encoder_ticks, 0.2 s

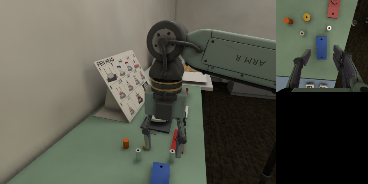R joints -68 102 80 85 79 101 80, 732 235 920, 0 -1 -100, -99 15 0, 64. Torso joints 590. Camera 761 541 1186, 9 -92 -38, -100 -9 -2
1269,3208,2955,3011,2942,3198,2962,64,590

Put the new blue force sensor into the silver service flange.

1261,3177,2988,3010,2979,3165,2979,64,590
